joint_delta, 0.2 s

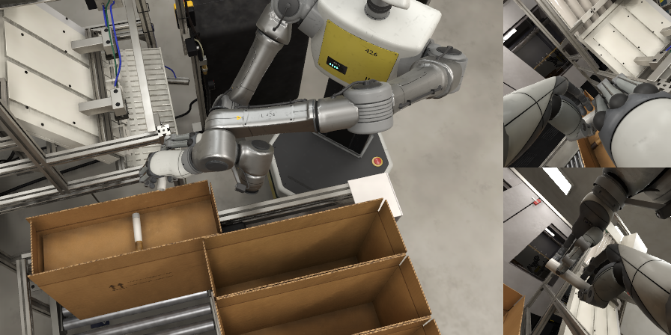R joints 43 13 -28 96 -73 -98 54, 669 -267 1142, 47 -79 -40, 20 -35 92, 16, tips 16 32 134, 24 64 135, 6 64 135, -12 62 131. L joints 124 15 -107 63 135 -26 -1, 723 -247 1147, 15 -16 -98, -47 86 -21, 25, tips 15 -29 134, 25 -70 135, 6 -70 135, -11 -72 131. Torso joints 686. Camera 1050 198 2368, -35 -20 -91, -52 85 1

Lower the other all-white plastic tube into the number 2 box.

R500500500500500500500485t497514496i499492497m500498499r500497499 L500500500501500501500493t501496500i500503501m500505500r500505500
